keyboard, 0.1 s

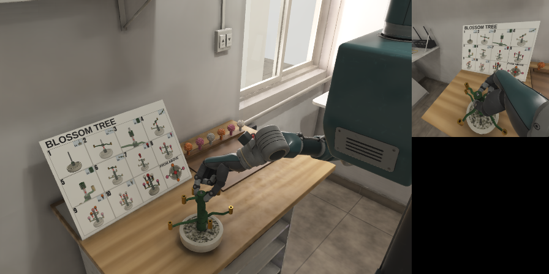R -5 540 634, -45 74 -50, -74 0 67, 9, tips 15 31 124, 15 64 125, 7 44 67, -10 42 60, -21 41 54. Camera 703, 0 50 87, 100 -1 0

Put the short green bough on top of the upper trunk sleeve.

> thumb 0 -4 1 index 0 5 1
